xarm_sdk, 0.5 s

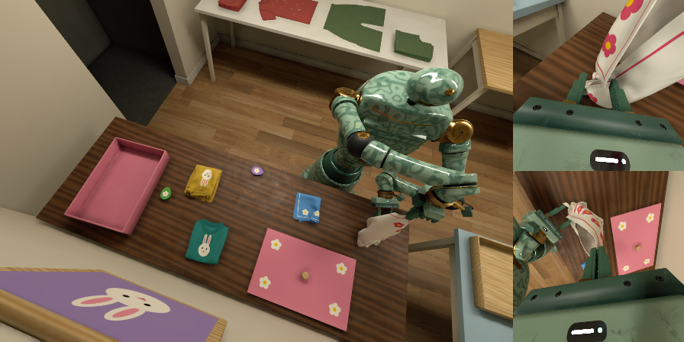R 522 70 370, 20 0 -98, 98 -2 20, 2. L 460 135 84, 86 25 -44, 28 -96 0, 42. Base. Camera 883 -427 1124, -42 -9 -90, -31 95 5
right.set_servo_cartesian([522.0, 70.4, 370.0, 168.4, -0.3, 88.9])
right.set_gripper_position(15)
left.set_servo_cartesian([460.4, 135.3, 83.6, 179.9, -63.6, 16.6])
left.set_gripper_position(322)
base.move(0.0, 0.0, 0.0)

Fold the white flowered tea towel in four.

right.set_servo_cartesian([522.0, 70.6, 370.0, 168.5, -0.2, 88.9])
right.set_gripper_position(19)
left.set_servo_cartesian([460.9, 135.4, 84.1, 179.9, -63.6, 16.6])
left.set_gripper_position(229)
base.move(0.2, 0.0, 0.0)
